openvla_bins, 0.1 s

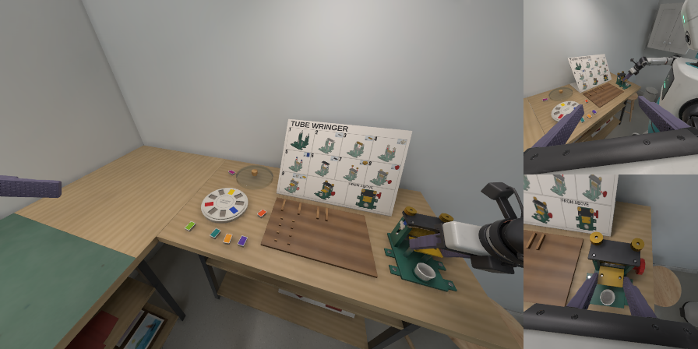R 429 186 443, 14 43 89, 96 18 -24, 59. L -278 41 195, 86 10 50, 46 30 -84, 128. Base. Camera 489, 0 -81 -58

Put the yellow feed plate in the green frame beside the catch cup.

128 129 129 128 128 128 97 128 128 128 128 128 128 255 128 128 128
